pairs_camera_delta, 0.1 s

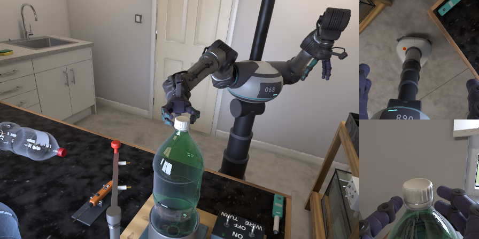R 3 1 501, 6 46 -89, -99 -5 -9, 29, tips 0 -21 96, 8 21 97, -8 19 96. L 432 -135 784, -8 89 45, -93 10 -36, 83, tips 0 50 96, 8 -49 97, -8 -49 97. Camera 615, 8 -89 -45

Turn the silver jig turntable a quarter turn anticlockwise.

R: position x=-17 y=-12 z=+36 rotation rx=+2.1 ry=+0.6 rz=+0.7 grip=+14 thumb thumb_x=+0 thumb_y=-7 thumb_z=+0 index index_x=+0 index_y=+6 index_z=+0 middle middle_x=+0 middle_y=+8 middle_z=+0 | L: position x=+0 y=+0 z=+0
